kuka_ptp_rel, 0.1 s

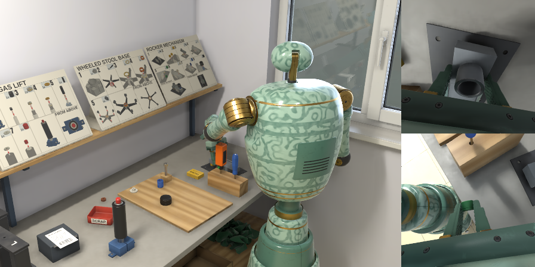R joints 5 16 -38 127 79 -117 -8, 249 -15 109, -10 52 -85, 98 17 0, 20. L joints 56 3 -48 41 82 -109 -101, 521 106 34, -22 -8 -97, 30 -95 1, 56. Torso joints 369. Base. Camera -1556 1062 1164, 85 -35 -39, -38 -93 0

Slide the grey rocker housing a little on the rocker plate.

R: GRIP(9.6)
L: PTP_REL {A1 1.18, A2 -1.33, A3 -0.18, A4 -3.21, A5 -0.51, A6 1.07, A7 -2.56}
L: GRIP(39.7)
